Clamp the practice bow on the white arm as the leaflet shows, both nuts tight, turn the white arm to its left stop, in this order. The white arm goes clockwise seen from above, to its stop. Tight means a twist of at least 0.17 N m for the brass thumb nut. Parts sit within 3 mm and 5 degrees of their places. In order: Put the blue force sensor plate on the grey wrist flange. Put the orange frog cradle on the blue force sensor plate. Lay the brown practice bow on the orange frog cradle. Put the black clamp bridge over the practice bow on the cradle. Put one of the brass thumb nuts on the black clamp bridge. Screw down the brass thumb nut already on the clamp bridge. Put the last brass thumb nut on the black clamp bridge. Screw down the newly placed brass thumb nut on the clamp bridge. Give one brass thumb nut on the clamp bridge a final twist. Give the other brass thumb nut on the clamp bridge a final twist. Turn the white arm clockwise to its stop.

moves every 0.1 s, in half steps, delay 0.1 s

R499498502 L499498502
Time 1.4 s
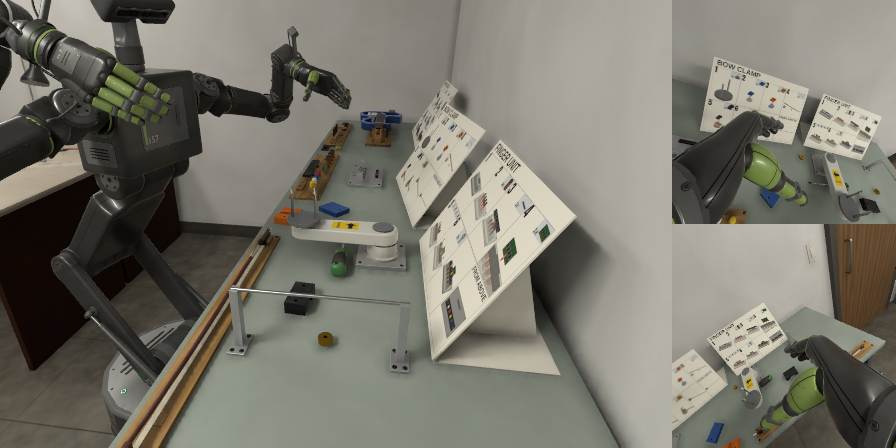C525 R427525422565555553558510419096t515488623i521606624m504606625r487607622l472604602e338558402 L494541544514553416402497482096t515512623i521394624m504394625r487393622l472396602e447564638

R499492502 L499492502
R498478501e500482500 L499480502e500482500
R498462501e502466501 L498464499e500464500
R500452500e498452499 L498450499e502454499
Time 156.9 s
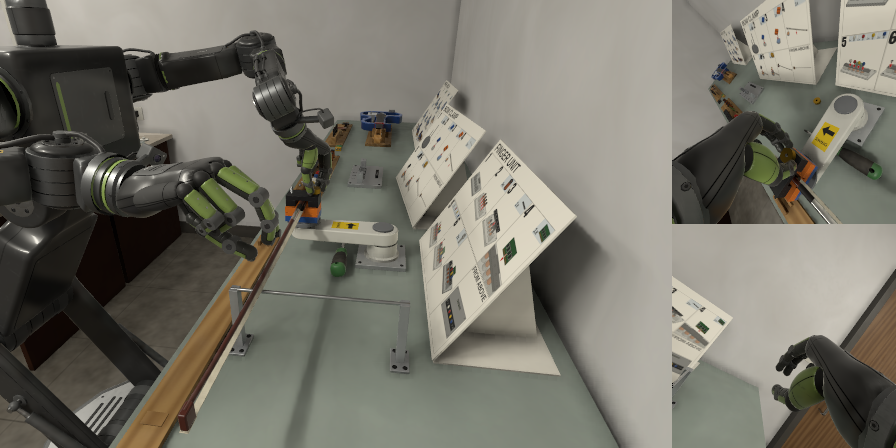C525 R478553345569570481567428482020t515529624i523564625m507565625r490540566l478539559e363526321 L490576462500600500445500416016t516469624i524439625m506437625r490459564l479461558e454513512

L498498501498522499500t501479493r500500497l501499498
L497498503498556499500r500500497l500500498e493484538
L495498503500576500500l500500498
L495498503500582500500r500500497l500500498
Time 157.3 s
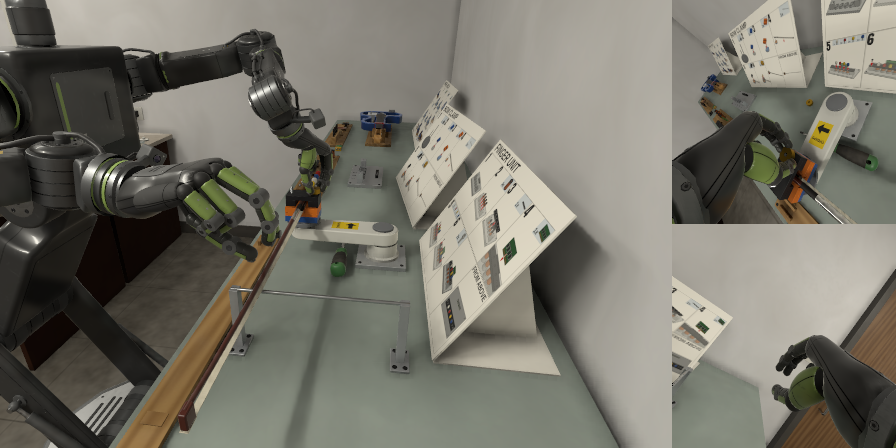C525 R478553345569570481568428482020t515529624i523564625m507565625r490540566l478539559e363526321 L489576462500600500425500434015t516468624i523439625m506437625r491460561l479460555e453511520

L498498501498586499500t501477491i498511496m500511495l500499498
L497498503498584499500t501474490i498513496m500512495r499499497l500499498e480500576
L497498503498584499500t501471488i498514495m500514494l500499498
L497498503501584498500e474502568
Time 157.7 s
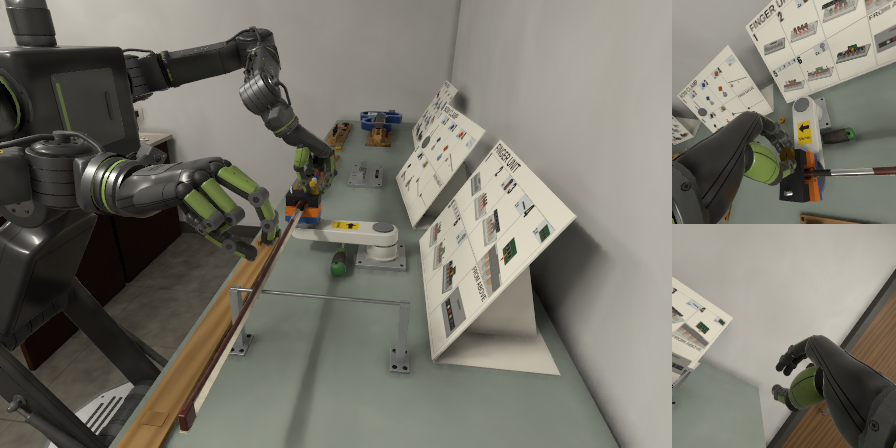C525 R478553345569570481567428482020t515529624i523564625m507565625r490540566l478539559e363526321 L489576462500600500400500491015t517468624i523439625m506437625r490459558l479459552e449511536

L497498503499584498500r500499499l500499499
L497498503498584499500t500472488
L499498504498580499500
L499498504498574499500e484498527
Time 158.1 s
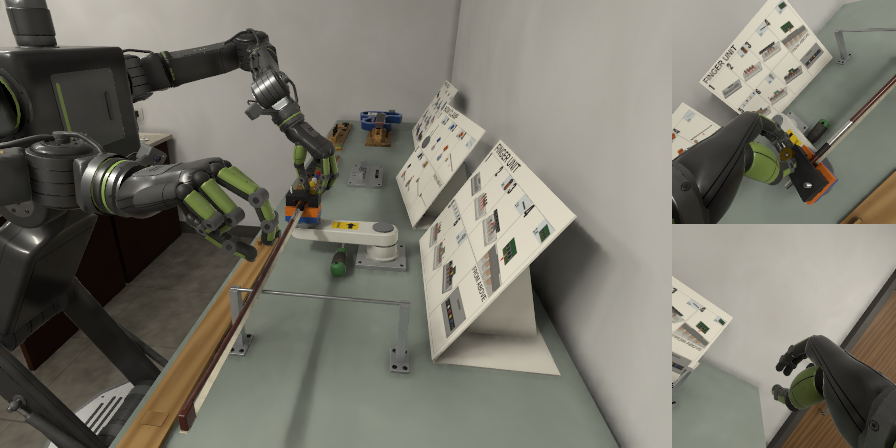C525 R478553345569570481568428482020t515529624i523564625m507565625r490540566l478539559e363526321 L489576462500600500414500551015t517468624i524439625m506438625r490458556l478458551e444513547

L499496502498562499500
L499496502499536498500t496472488i498515494r500499499
hold
L498496501500502500500
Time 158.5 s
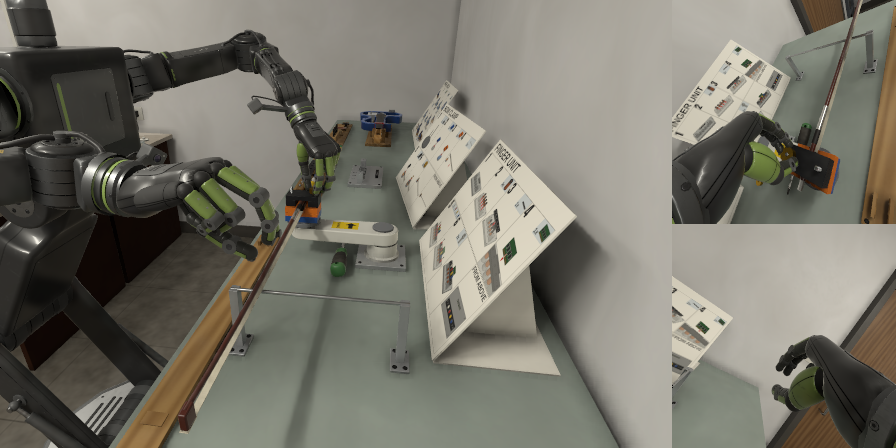C525 R478553345569570481567428482020t515529624i523564625m507565625r490540566l478539559e363526321 L489576462501600499437501578014t520468624i524438625m506439624r490458556l478458551e443513549

L498498501500500500500t493472488m500512495
hold
hold
hold
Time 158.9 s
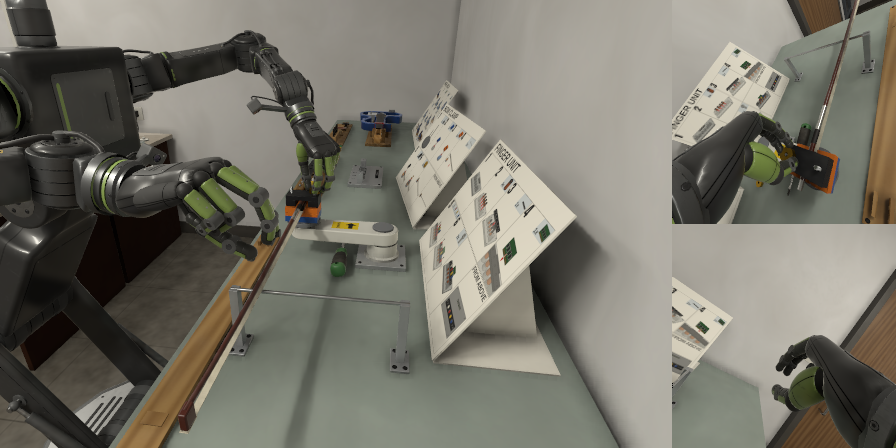C525 R478553345569570481567428482020t515529624i523564625m507565625r490540566l478539559e363526321 L489576462501600499437501578014t519467624i525439625m505438625r490457556l478458551e443513549

Lt492473488i497513495m501513494
L499498502500500500500t497478491i497511496m500510495
L499498502500492500500t497491498i499504499m500504499
L499496502500484500500t500501500i500499500m500499500
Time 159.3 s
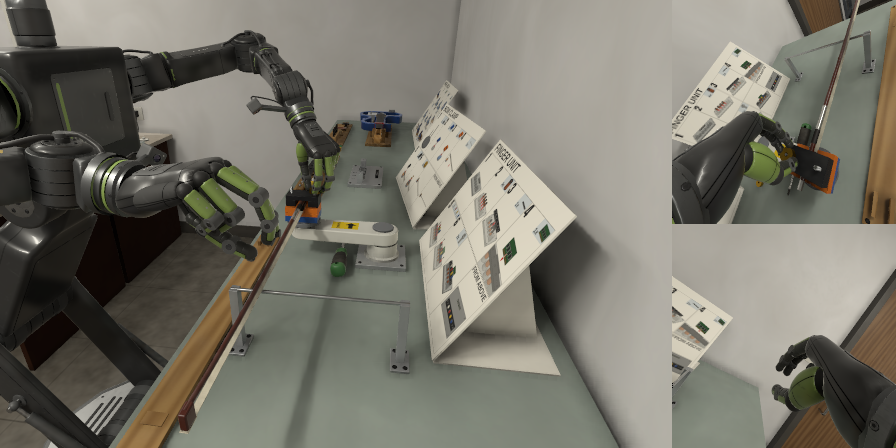C525 R478553345569570481567428482020t515529624i523564625m507565625r490540566l478539559e363526321 L489576462501600500435501576014t520468624i525439625m505438625r490457556l478458551e443513549

L499496502500480500500t500503500i500497500m500497500
L499494502500482500500t500504500i500496500m500495500
L498490501500488500500t498505500i500494500m500494500r500502503l500500502
L495486503500492500500t496504499i499496500m501497500r500502506l500501504
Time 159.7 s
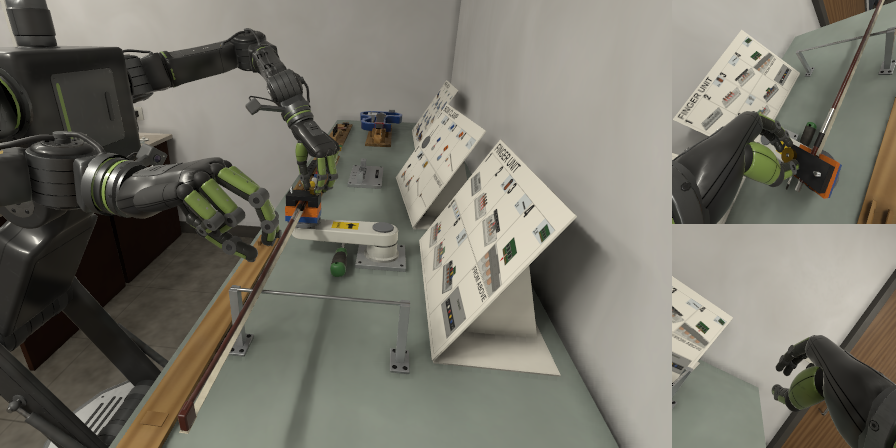C525 R478553345569570481568428482020t515529624i523564625m507565625r490540566l478539559e363526321 L489575462501600500426501567024t519473624i525434625m505433625r490458556l478458551e443512548

L495488503t496502500m501499500r500501505l501503504
L498494501500498500500r500500503l501502505
L499498502r500500502l500500503
Lr500500502l500500503
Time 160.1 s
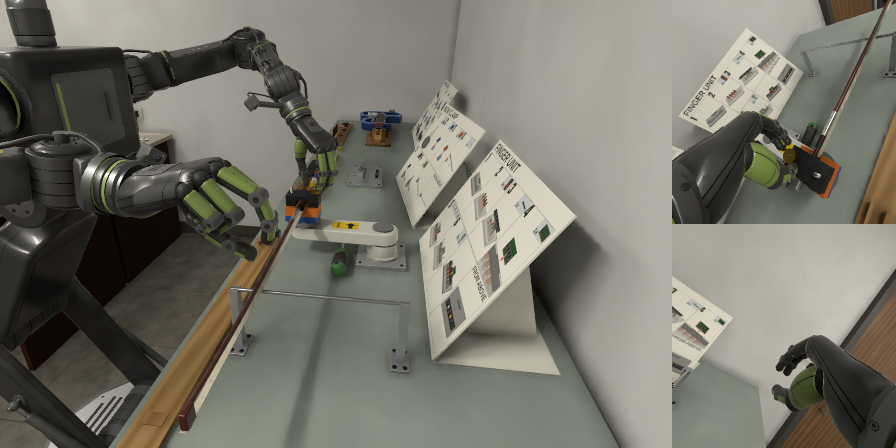C525 R478553345569570481567428482020t515529624i523564625m507565625r490540566l478539559e363526321 L489574462501600500425501566028t515475624i524432625m506432625r490459562l479460557e443511548

L499498504r500500502
L507484506500496500500r500500502
L519472512500488500500r500500502l501500501
L547486526500470500500e503490490
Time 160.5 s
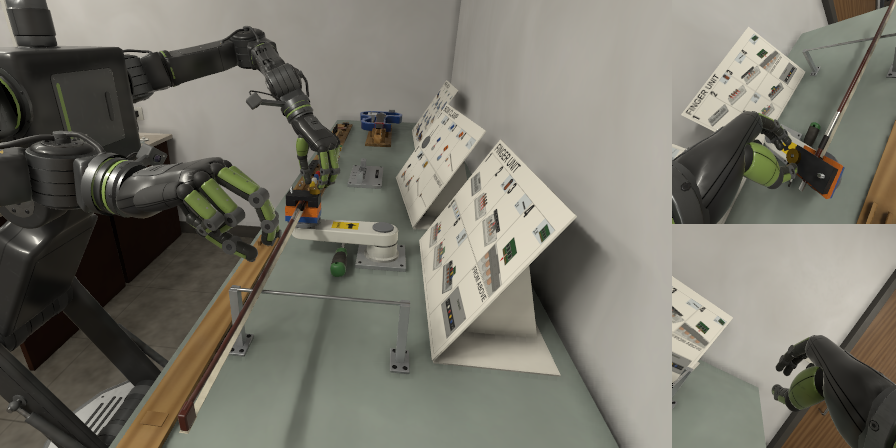C525 R478553345569570481567428482020t515529624i523564625m507565625r490540566l478539559e363526321 L491571463501600500422501562028t515475624i524432625m506432625r490459565l479461559e443510548

L577514543500452500500r500501502l500500501e512500481
L595532552500440500500e518512474
L602542557500434500500t500505500i500495500m500495500e526520462
L604544557500434500500e528526452
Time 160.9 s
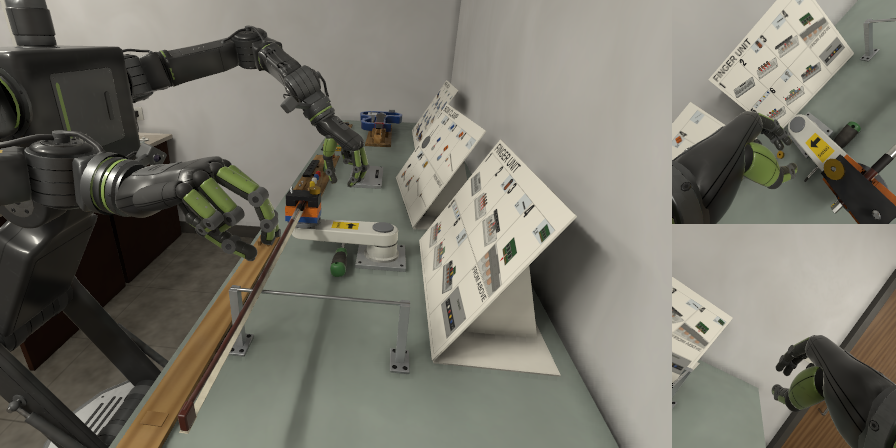C525 R478553345569570481568428482020t515529624i523564625m507565625r490540566l478539559e363526321 L511576473500600500403500525030t515476624i524431625m506431625r490460566l478461560e446512543

L604544557501434498500e532530440
L595548552502436499500
L581550544502440499500
L550548529501452498500
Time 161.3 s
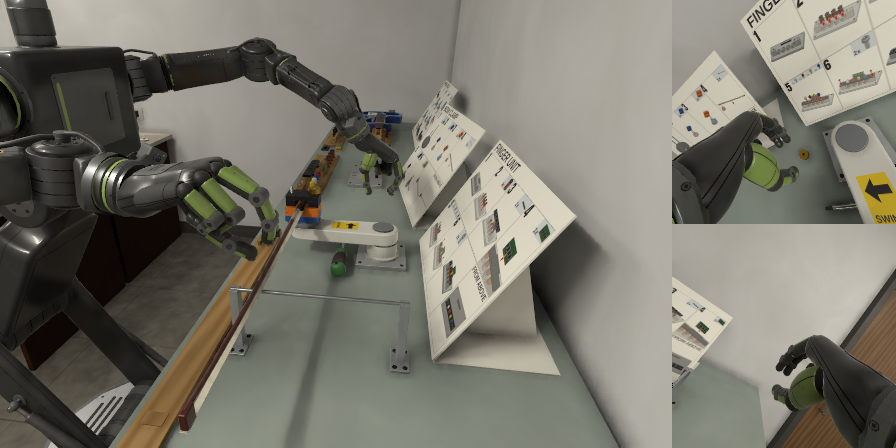C525 R478553345569570481567428482020t515529624i523564625m507565625r490540566l478539559e363526321 L532587483499600500402499478038t515480624i524427625m506427625r490460566l478461560e453519529

L521540514501468498500
L504524507501482498500
L499508504
hold
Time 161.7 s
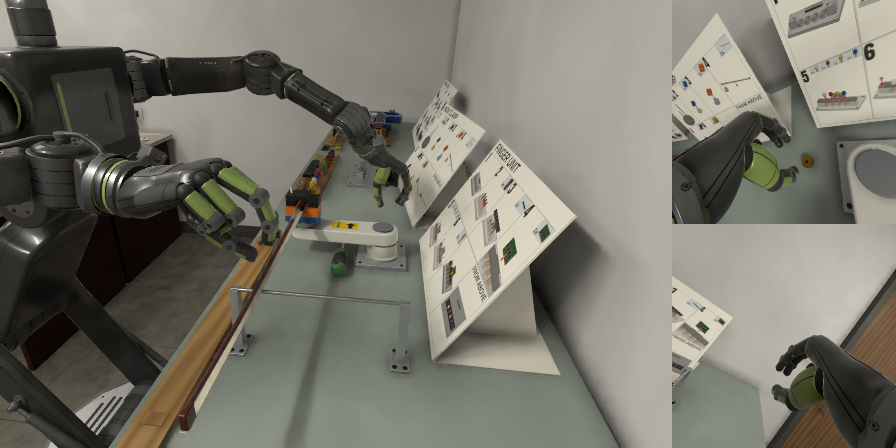C525 R478553345569570481567428482020t515529624i523564625m507565625r490540566l478539559e363526321 L535593485500600500407500463038t515480624i524427625m506427625r490460566l478461560e454524524

hold
hold
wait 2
L498500499
hold
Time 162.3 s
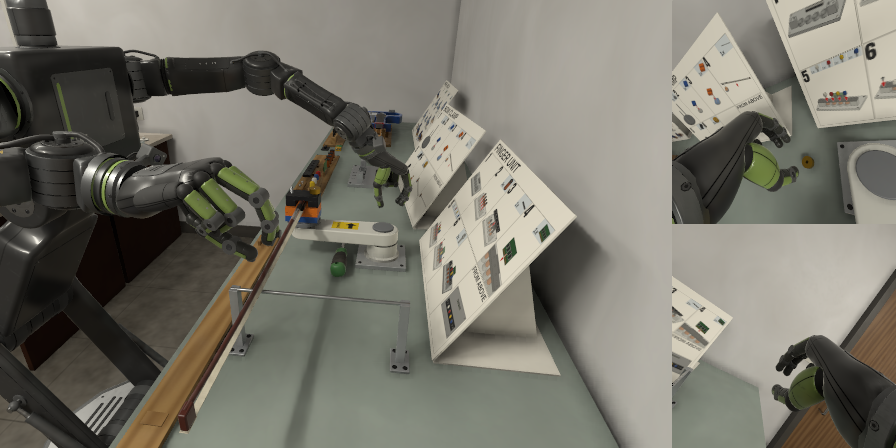C525 R478553345569570481567428482020t515529624i523564625m507565625r490540566l478539559e363526321 L535593485500600500407500463038t515480624i524427625m506427625r490460566l478461560e454524523

L498498501
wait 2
L497512503
L497528503
L496546501
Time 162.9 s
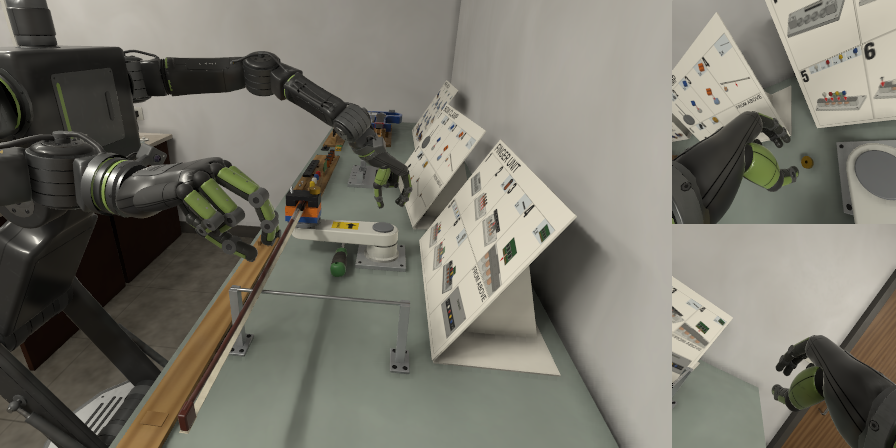C525 R478553345569570481567428482020t515529624i523564625m507565625r490540566l478539559e363526321 L535595485500600500407500463038t515480624i524427625m506427625r490460566l478461560e454526523

L498556501e503528482
L498556501
L498546501
L495538503
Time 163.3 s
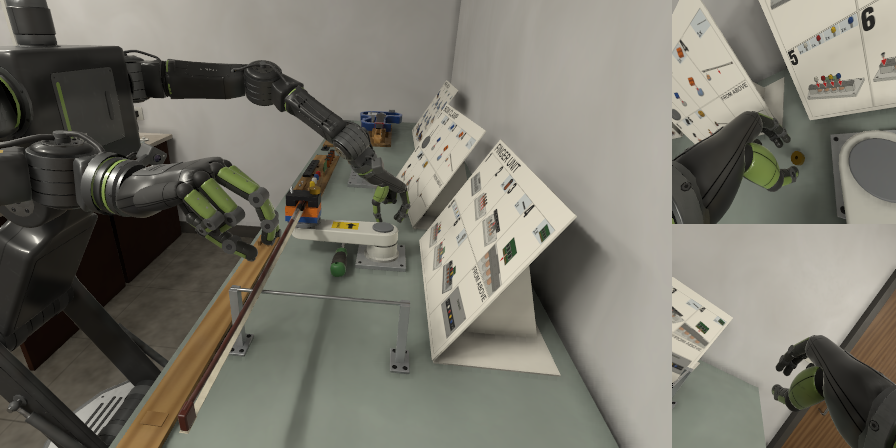C525 R478553345569570481568428482020t515529624i523564625m507565625r490540566l478539559e363526321 L535607485500600500407500463038t515480624i524427625m506427625r490460566l478461560e455532520

L495526503
L498512501
L498502501
hold
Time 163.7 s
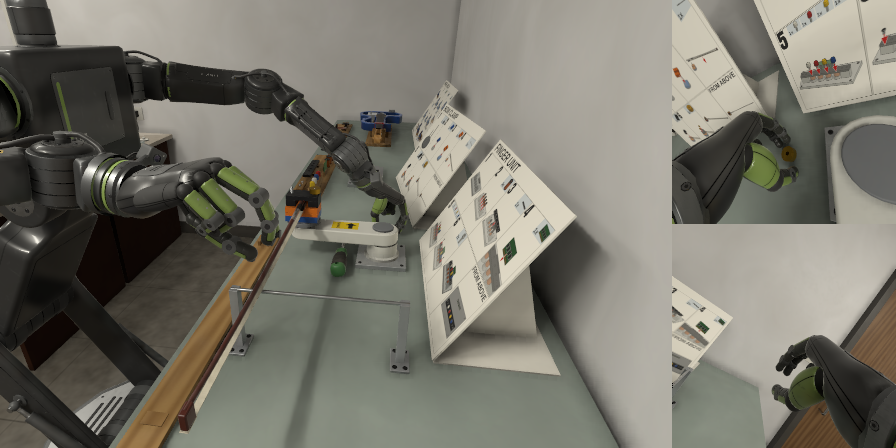C525 R478553345569570481568428482020t515529624i523564625m507565625r490540566l478539559e363526321 L535612485500600500407500463038t515480624i524427625m506427625r490460566l478461560e455535519

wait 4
L499496504
hold
hold
hold
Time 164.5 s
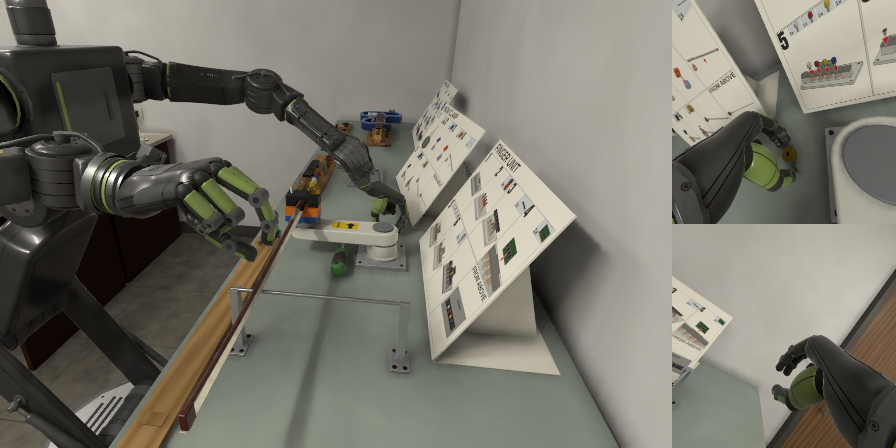C525 R478553345569570481567428482020t515529624i523564625m507565625r490540566l478539559e363526321 L535612485500600500407500463038t515480624i524427625m506427625r490460566l478461560e455534519

L498502501t500497500
L498504499t500492499i500502500m500503500r500499498l501500498
Lt500489500i500509500m500510500r500499500l501500500
Lt500490500i500511500m500511500
Lt500498500i500509500m500505500r500500501l500500501
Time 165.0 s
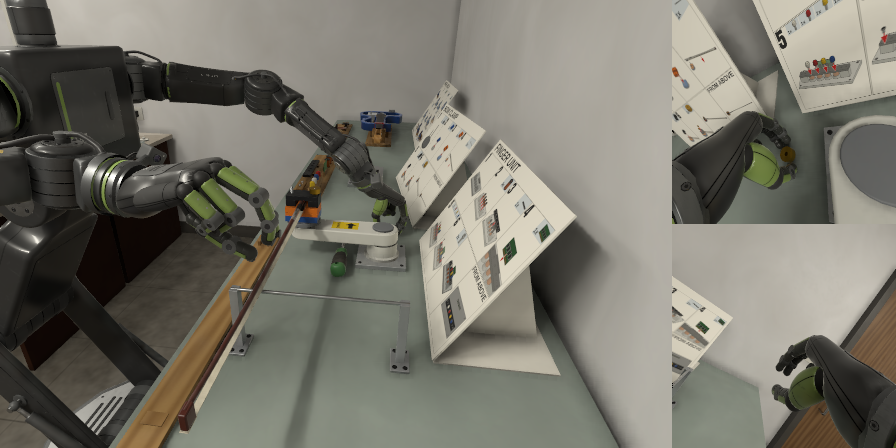C525 R478553345569570481568428482020t515529624i523564625m507565625r490540566l478539559e363526321 L535612484500600500407500463023t515471624i524433625m506433625r490459566l479461559e455535519

L497498503t500502500m500499500
Lt500496499i499500500m500502499r500500499
Lt501488497i499502499m500506498r500500497l500500497
Lt501489497i499501499m500505498
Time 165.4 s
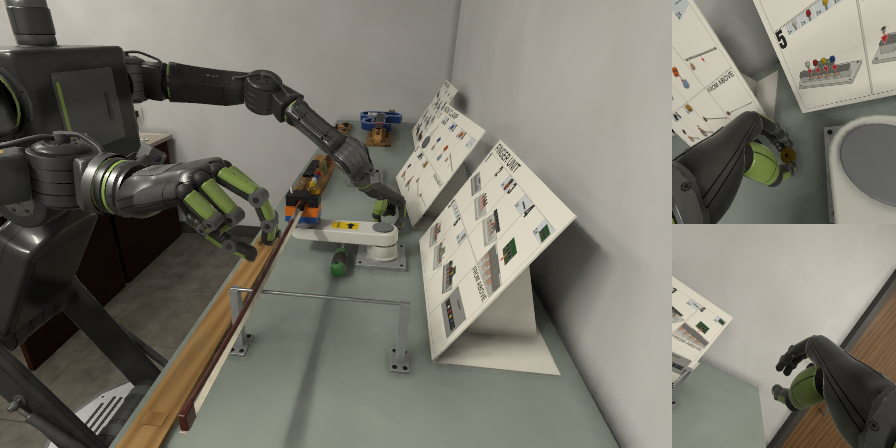C525 R478553345569570481567428482020t515529624i523564625m507565625r490540566l478539559e363526321 L535612485500600500407500463019t515471624i524437625m506435625r490460566l479461560e455535519

L499496502t500492498m500504499r500500497
L499480502t500492498i500503499m500505498r500500497l501499498
L498458501t500491498i500505499m500506498l501499498
L497430503m500507498r500500497l501499498
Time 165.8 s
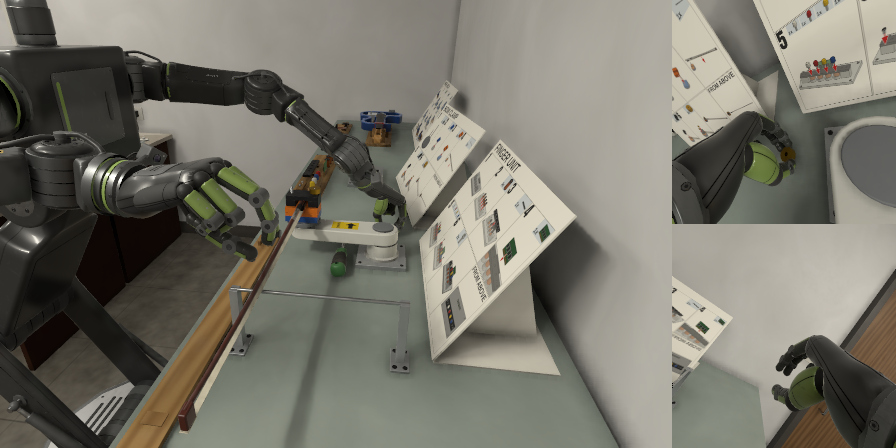C525 R478553345569570481568428482020t515529624i523564625m507565625r490540566l478539559e363526321 L535610485500600500407500463018t516469624i524437625m506435625r490460562l479460556e455533520

Re503500503 L491410502t500489497i499505499l500500498e499446516
L476396495500494500500t500487496i499505498m500508497r499500497l500500498e494432519
L455398489499488502500t500486496i499506498l500500498e489434524
L430414484499482502500t501485495m499509496r500499498l500500498e487440523
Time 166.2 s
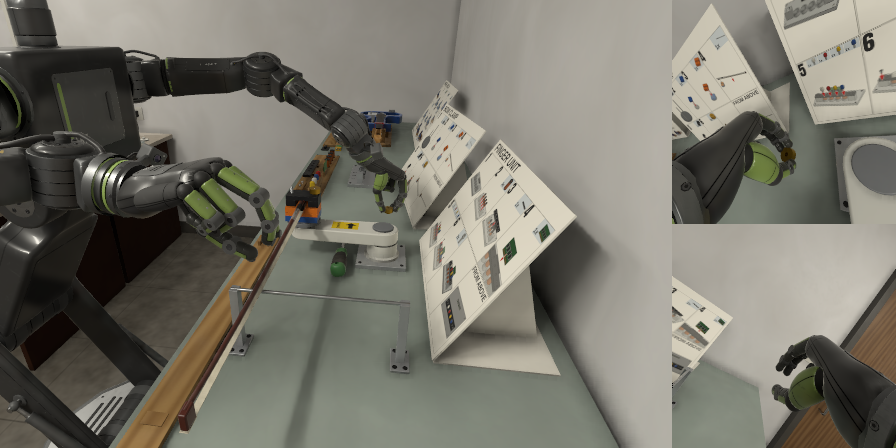C525 R478553345569570481568428482020t515529624i523564625m507565625r490540566l478539559e363526321 L532591484501600500408501461017t515469624i524438625m506436625r490460559l479460553e453519525

L408432480499478502500t501484495i499506498r500499498l500499498e486444521
L396450478499474502500e488454511
L391456475499472502500m500509497r500499499l500499499e491462502
L391460475499472502500e493466494
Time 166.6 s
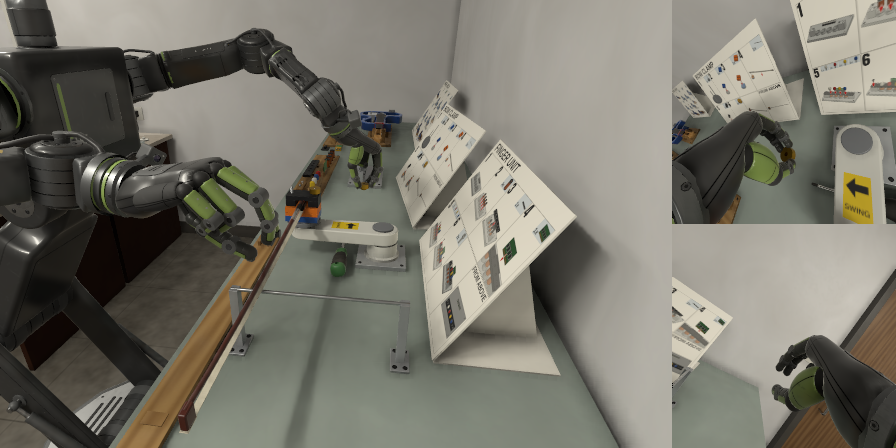C525 R478553345569570481567428482020t515529624i523564625m507565625r490540566l478539559e363526321 L512577479501600500416500446016t515468624i524438625m505436625r490459557l478459551e450508529

L389462474499472502500e495470488
L389462474499470502500r499498499e495470480
L391464475499470502500e497472474
L397472474501472502500e499474468
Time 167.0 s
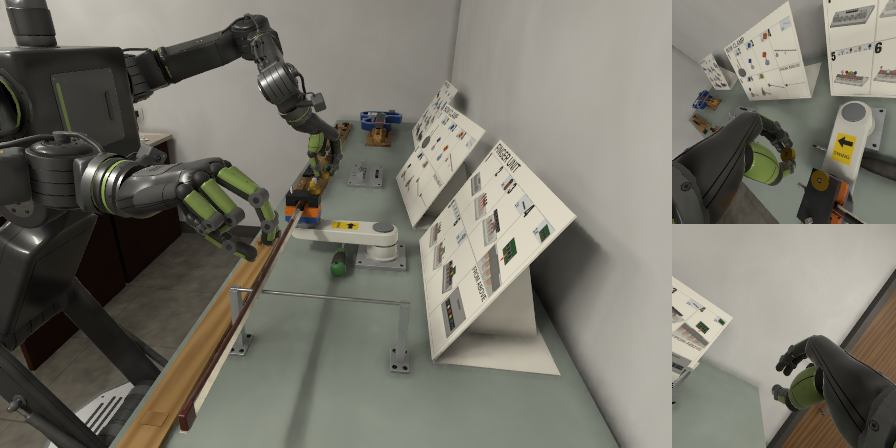C525 R478553345569570481568429482020t515529624i523564625m507565625r490540566l478539559e363526321 L488569474501600499430500429016t515468624i524438625m506436625r490457556l478458551e449501527

L409484478501474502500e495464459
L439506487499478502500e497478466
L468520495499484502500e505500476
L488518499
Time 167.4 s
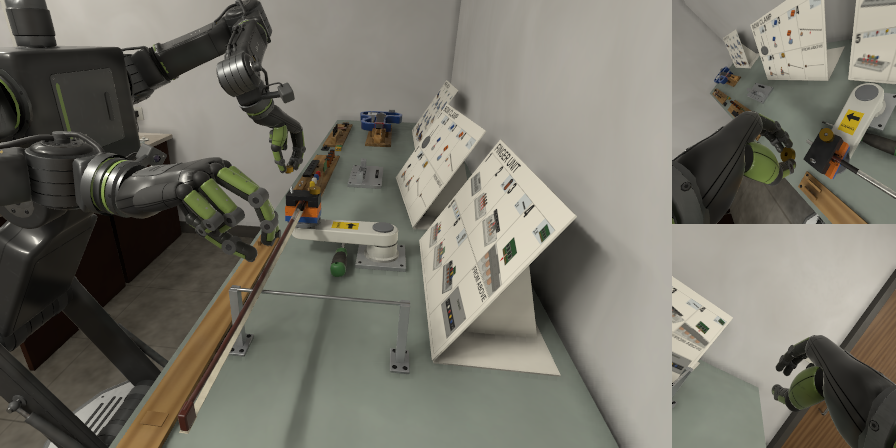C525 R478553345569570481567428482020t515529624i523564625m507565625r490540566l478539559e363526321 L472568470501600500443501418016t515468624i524438625m506436625r490457556l478458551e449497520

L496506501499498502500
hold
hold
hold
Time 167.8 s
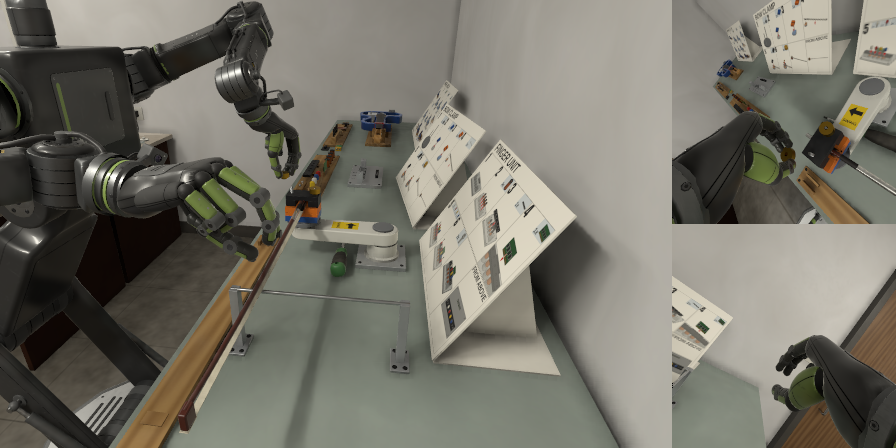C525 R478553345569570481568428482020t515529624i523564625m507565625r490540566l478539559e363526321 L472569470500600500444500417016t515468624i524438625m506436625r490457556l478458551e449498520

hold
L509500490
L518502480
L522504475
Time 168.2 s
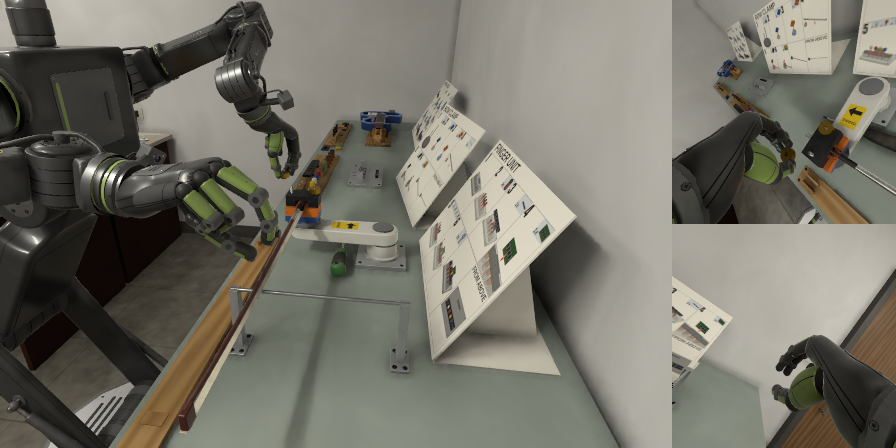C525 R478553345569570481567428482020t515529624i523564625m507565625r490540566l478539559e363526321 L473570468500600500444500417016t515468624i524438625m506436625r490457556l478458551e450498517

L517504478
L510502488
L502502499
L497502503
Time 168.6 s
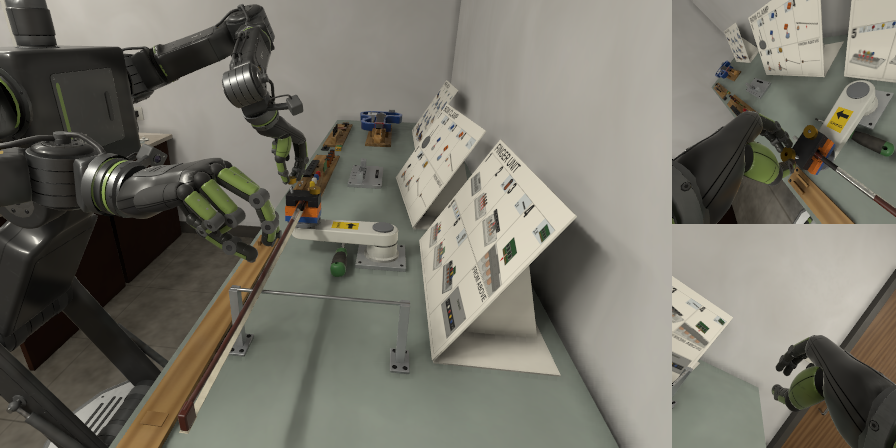C525 R478553345569570481568429482020t515529624i523564625m507565625r490540566l478539559e363526321 L476571464500600500444500417016t515468624i524438625m506436625r490457556l478458551e450500514

L497502503
hold
hold
hold
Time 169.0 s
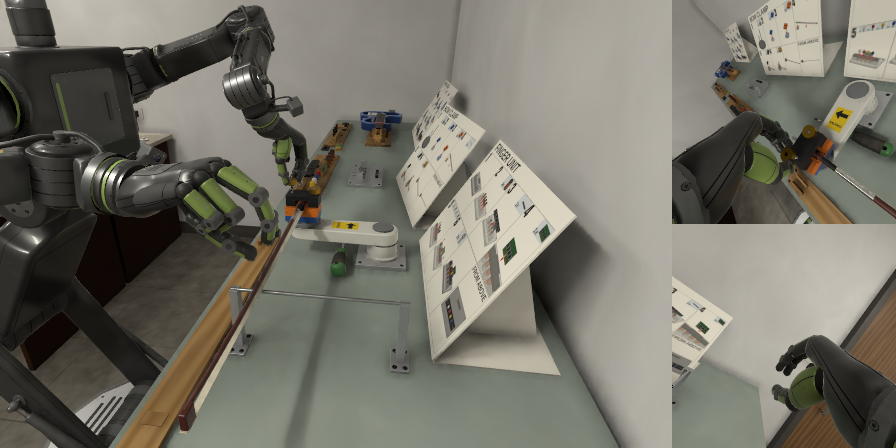C525 R478553345569570481567428482020t515529624i523564625m507565625r490540566l478539559e363526321 L476571464500600500444500417016t515468624i524438625m506436625r490457556l478458551e451500514

L497500503
L497502503
L497504503
L497504503t500485496m500510496
L497504503
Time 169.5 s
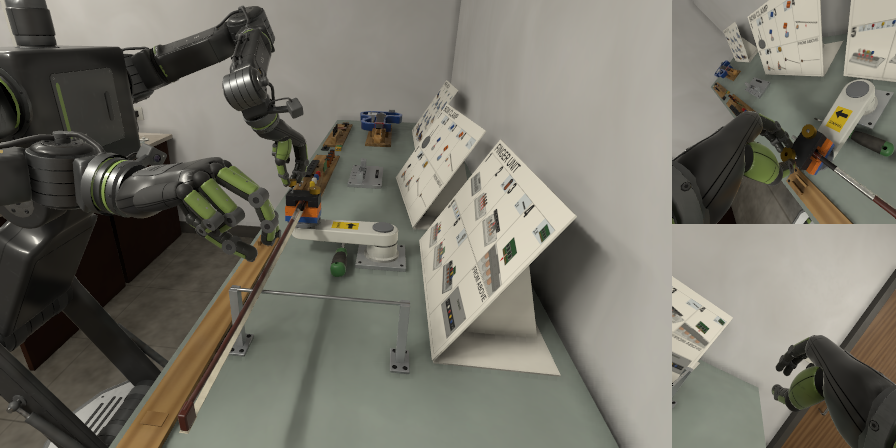C525 R478553345569570481567428482020t515529624i523564625m507565625r490540566l478539559e363526321 L476572464500600500444500417016t515468624i524438625m506436625r490457556l478458551e451500514

L499504504
hold
hold
hold
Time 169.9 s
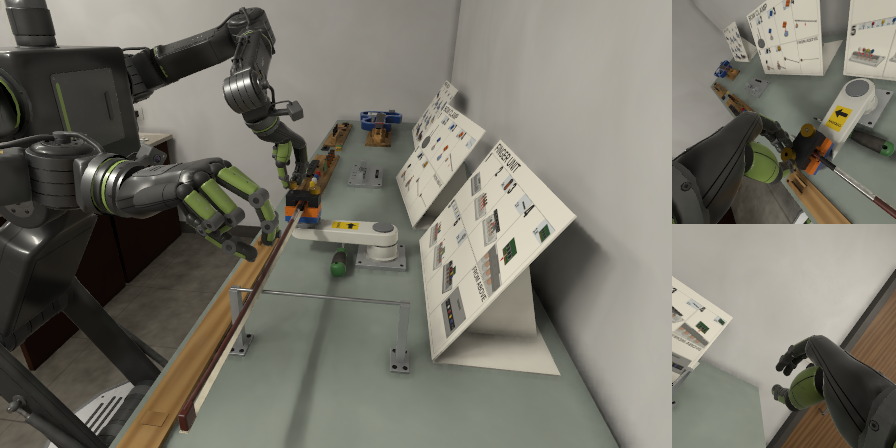C525 R478553345569570481568428482020t515529624i523564625m507565625r490540566l478539559e363526321 L476573464500600500444500417016t515468624i524438625m506437625r490457556l478458551e451501514

L498504501t500486495i499505499m500509496
L498510501500506500500t499488496i499504499m500508496
L498508501500546500500
L495502503500588500500m500508497e487486559
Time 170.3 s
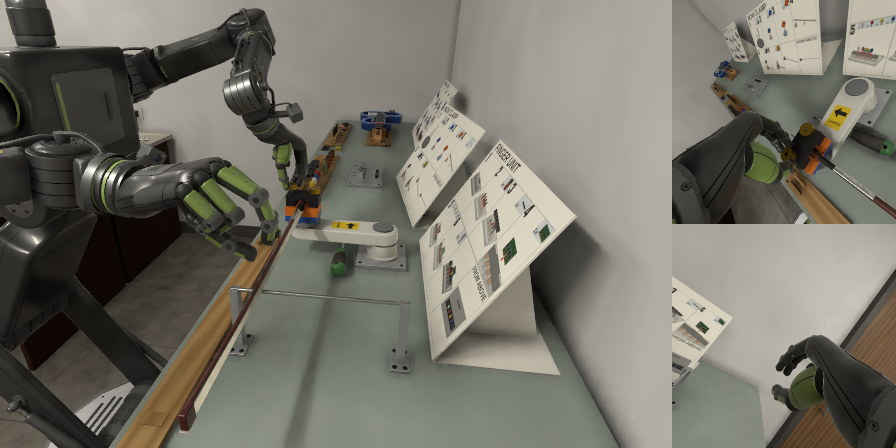C525 R478553345569570481568428482020t515529624i523564625m507565625r490540566l478539559e363526321 L476575464500600500440500420016t515468624i524438625m506437625r490457556l478458551e451501516

L494500505498608499500t499487496i499505499
L495500503498612499500t499485495i499506498m500509497e475496595
L495500503500614500500
L495500503500610500500
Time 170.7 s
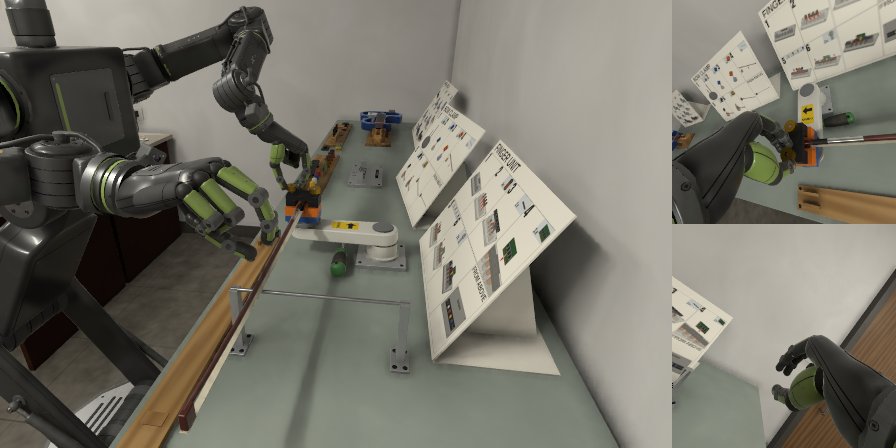C525 R478553345569570481567428482020t515529624i523564625m507565625r490540566l478539559e363526321 L476575464500600500401500487016t515468624i524438625m506437625r490457556l478458551e446500535

L495500503498602499500e465518586
L496500505498592499500e467506563
L496500505498582499500e473498542
L497500503498572499500
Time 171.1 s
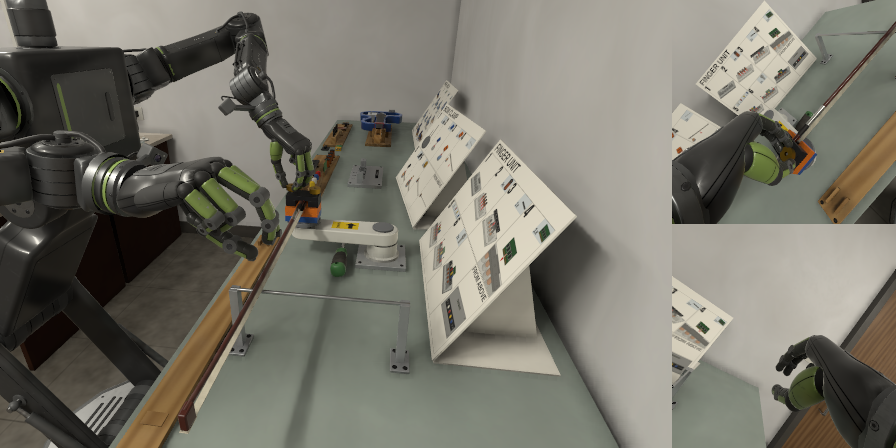C525 R478553345569570481567428482020t515529624i523564625m507565625r490540566l478539559e363526321 L476575464500600501418499557016t515468624i524438625m505436625r490457556l478458551e439502549

L499500504498564499500
L499500504498560499500
L501500502498562499500e508558517
L501500502500564500500e515584515
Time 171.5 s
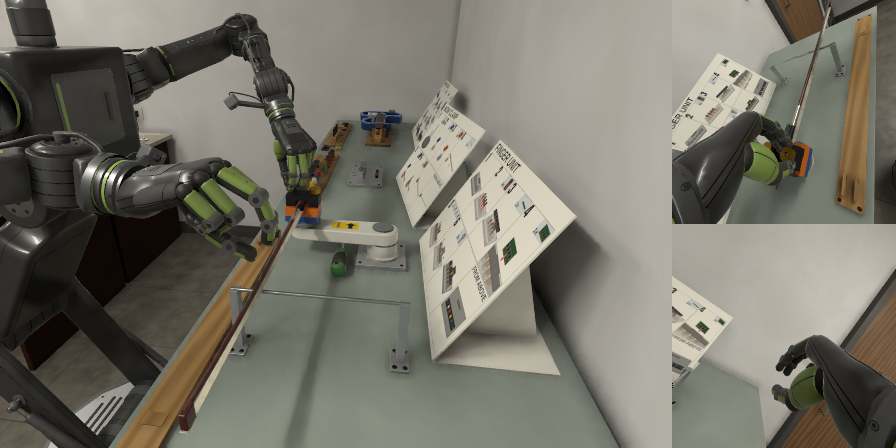C525 R478553345569570481567428482020t515529624i523564625m507565625r490540566l478539559e363526321 L476575464500600500454500589016t515468624i524438625m505437625r490457556l478458551e438507554

L501500504500566500500e518586503
L499500502500574500500e522584488
L499500504500588500500
L499502504500602500500
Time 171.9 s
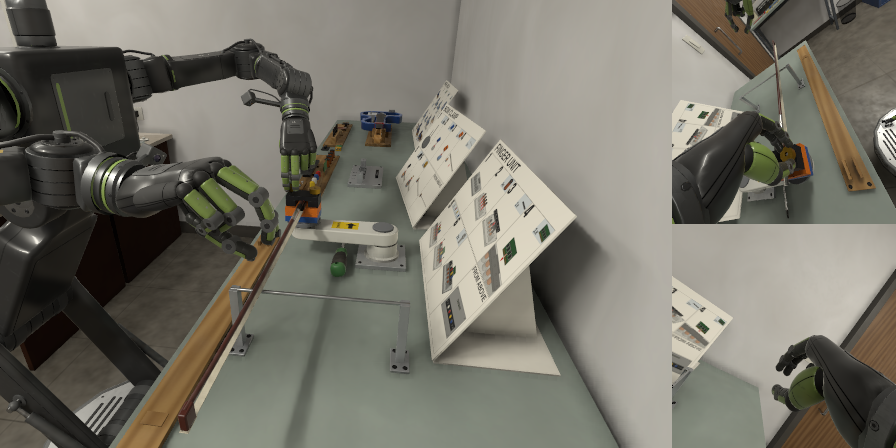C525 R478553345569570481567428482020t515529624i523564625m507565625r490540566l478539559e363526321 L476575464500600500506500600016t515468624i524438625m505437625r490457556l478458551e443524551

L499500502500610500500
L499500502500612500500t500491498i499504499m500506498
L499500502502612501500t500498500i500501500m500501500e540506397
L498498501502578501500t500502500i500498500m500498500
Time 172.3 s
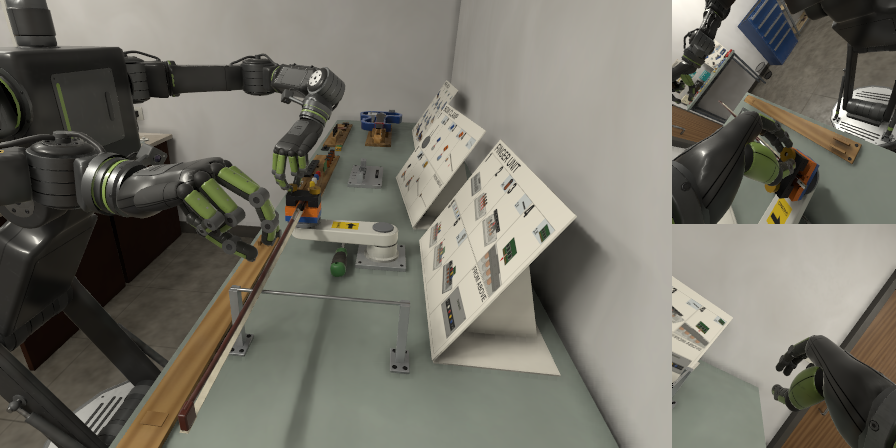C525 R478553345569570481568429482020t515529624i523564625m507565625r490540566l478539559e363526321 L476575465500600499576500565016t515469624i524438625m505437625r490457556l478458551e452528533

L498498501502492501500t500503500i500496500m500496500
L497498503502420499500e478496569
L498496508500392500500
L496494505500390500500i500501500
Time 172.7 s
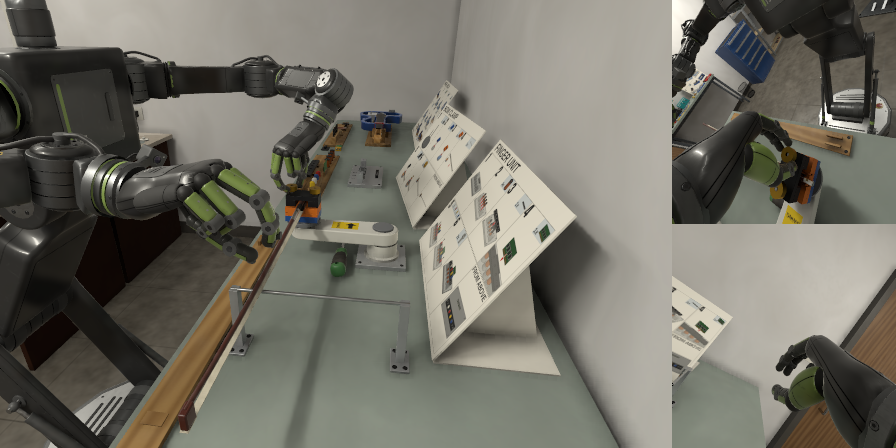C525 R478553345569570481567428482020t515529624i523564625m507565625r490540566l478539559e363526321 L476575464500600500565500576024t515472624i524434625m505433625r490457556l478458551e448528542

L498496501500390500500t500501500i500500501r500502502l500501502e458478575
L499496498498398499500i500499500r500502504l500502504e460452559
L498496499498410499500i500499500
L496496501500424500500t500501500l501500502
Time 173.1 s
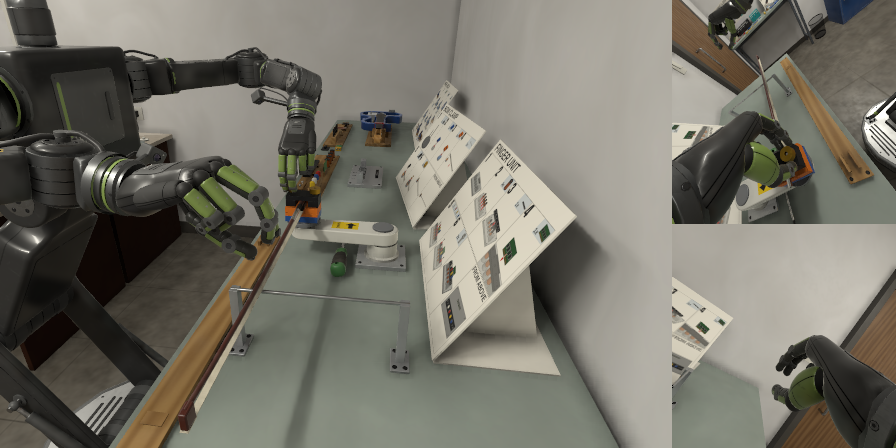C525 R478553345569570481568428482020t515529624i523564625m507565625r490540566l478539559e363526321 L476575464499600500492500600025t515473624i524434625m505433625r490459559l478460554e440520555

L496496501501428498500i500499500m501500500r500500502l501501502
L498498501500428500500t500501500l501501504
L498498499498430499500r500500502e501464490
L496498499500428500500r500500502
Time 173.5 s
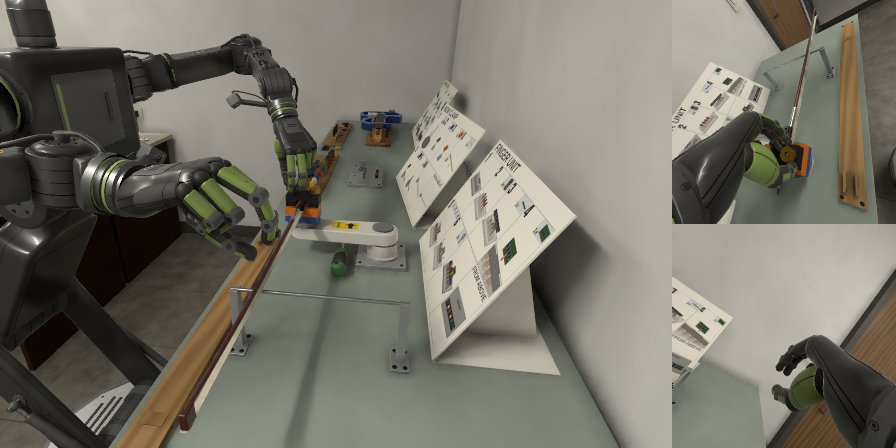C525 R478553345569570481567428482020t515529624i523564625m507565625r490540566l478539559e363526321 L476575464499600500441499581026t515473624i524433625m506432625r490459561l479461557e439513555

L496496499500420500500r500500502
L498498499500410500500r500500502
L500498500500402500500r500500502e538482428
L500498500502394501500
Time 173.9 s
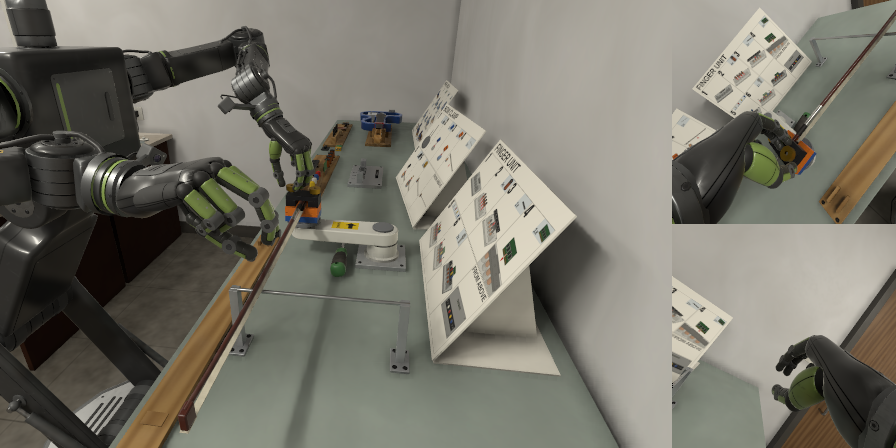C525 R478553345569570481568428482020t515529624i523564625m507565625r490540566l478539559e363526321 L475575464500600500405500531026t515474624i524433625m506432625r490459564l479461559e444509545

L500498500502390501500r500501501
L498500499502388501500t500499500m500501500r500501502l500500501e537498394
L498502501501386502500t500495500i500504500m500505500r500501501e528498396
L497502503501386502500e514478400
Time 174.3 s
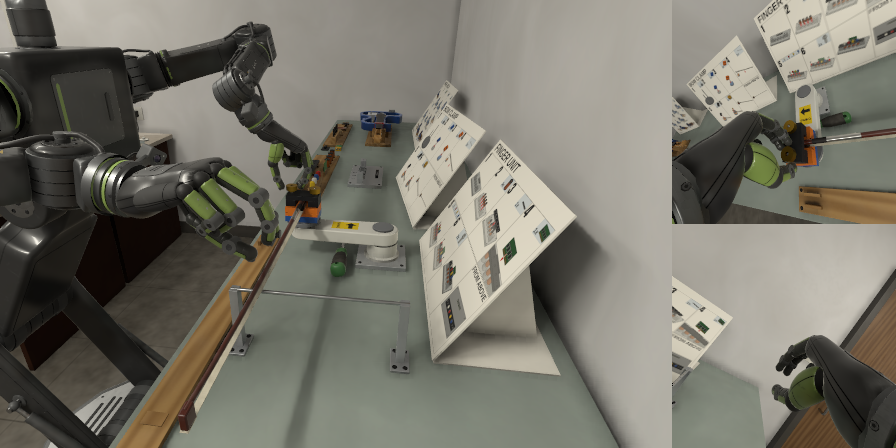C525 R478553345569570481567428482020t515529624i523564625m507565625r490540566l478539559e363526321 L476575464500600499412500452026t515473624i524433625m506433625r490460566l478461559e452508524

L497500503502416501500t500496500i500504500m500505500e502466421
L497496503502460501500t500499499i499500500m500501499
L497498503t502492498i499502499m500503498r500500498l501500499
Lt502485496i499505499m500507497r500500497l501500497
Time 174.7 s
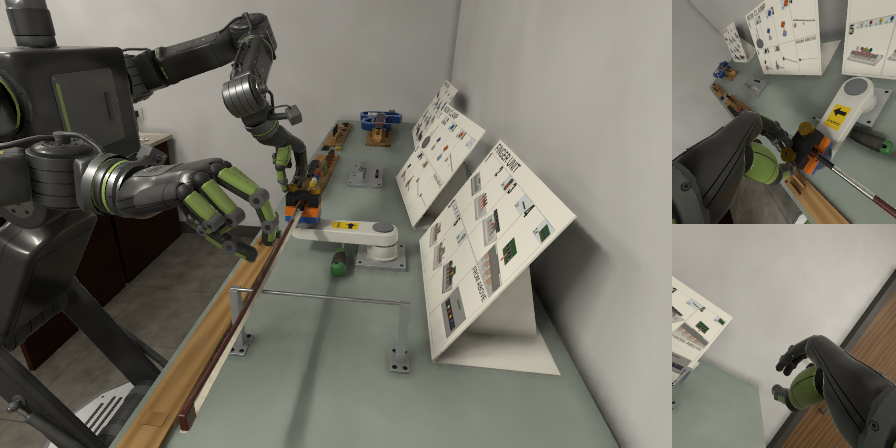C525 R478553345569570481567428482020t515529624i523564625m507565625r490540566l478539559e363526321 L476575464500600500445500417020t515471624i524435625m506436625r490460566l478461560e452504514

Lt502487497m500506498r500500497
L499498502500530500500t501489497r500500497l501499497
L499500502500574500500r500500497l501499497e491486547
L498500501498602499500r500500497
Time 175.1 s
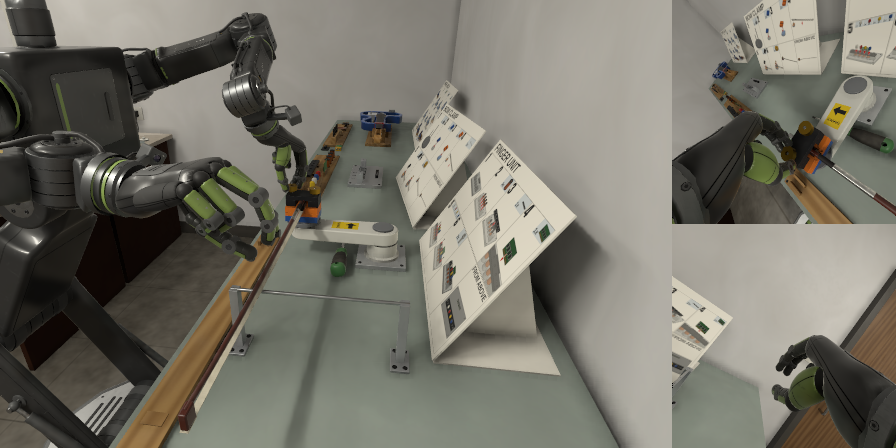C525 R478553345569570481567428482020t515529624i523564625m507565625r490540566l478539559e363526321 L476575464500600500432500427018t515469624i524436625m507437625r490460562l479461556e451502519

L498500501498610499500t501488496i499505498r500500497l500500498
L498498501498612499500t501487496i499506498m499506498r500499497l500500498e470502597
L496498501498612499500t502485496i499507498m499507498l500500498
L496498501498604499500t502484495m500507497r500499498l500499498
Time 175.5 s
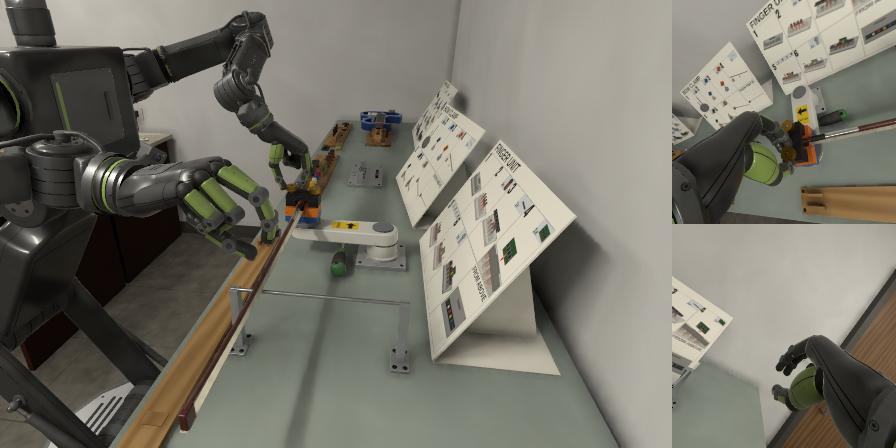C525 R478553346569570481568428482020t515529624i523564625m507565625r490540566l478539559e363526321 L476575464500600500400500500017t515469624i523436625m506437625r490460558l479460553e445503540

L496498501498594499500e465510569
L496500501498588499500t501485495i499508497r500499499l500499499e470496547
L496498501498578499500
L496498501498568499500
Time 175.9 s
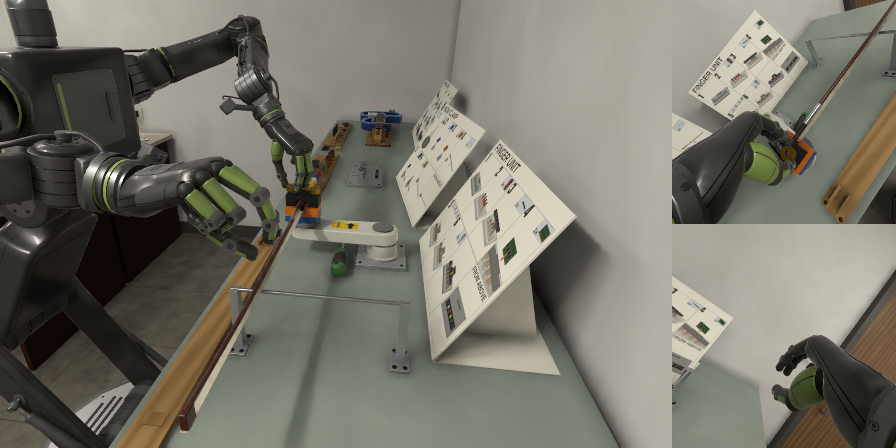C525 R478553345569570481567428482020t515529624i523564625m507565625r490540566l478539559e363526321 L476575465500600500423499564017t515468624i524436625m506437625r490459557l478459551e439504551

L498498501500564500500r499499499l500499500
L498498499500564500500e504542516
L498498499498564499500e510572515
L498498501498566499500e515584506
